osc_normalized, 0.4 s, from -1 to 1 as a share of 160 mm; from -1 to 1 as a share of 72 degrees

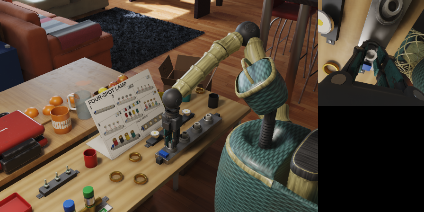R 500 -42 75, 0 0 -100, -100 -8 0, 24. Base. Camera -328 1011 1120, 55 -64 -54, -76 -65 -1

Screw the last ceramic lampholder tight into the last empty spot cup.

[0.000, 0.000, 0.000, 0.000, 0.000, -0.003, 0.35, 0.000, 0.000, 0.000]
